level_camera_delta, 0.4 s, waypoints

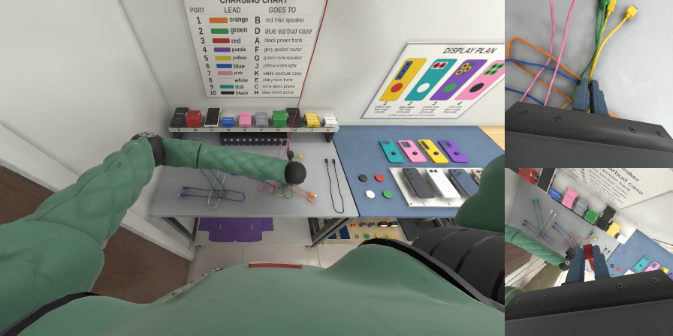R 175 91 669, -12 99 12, 71 0 71, 15. L 171 717 454, 10 87 48, 98 0 -21, 5. Base. Head -9 54. Camera 1548, 0 82 58, 100 0 0

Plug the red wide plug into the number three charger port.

R500500500500500500485 L488457478501504500535 B500500500
